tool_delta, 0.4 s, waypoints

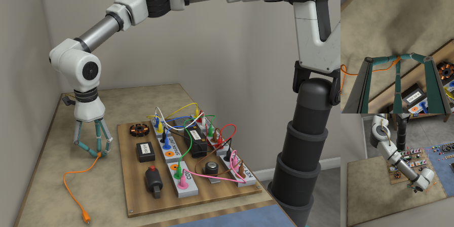R -227 468 670, -1 99 14, 81 -7 58, 13, tips 0 -9 199, 15 9 198, -10 9 202. Base. Camera 474, 0 44 90, 100 0 0

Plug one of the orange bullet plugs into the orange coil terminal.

R500500500500500500487t500499500i500500502m503498499 B500499500
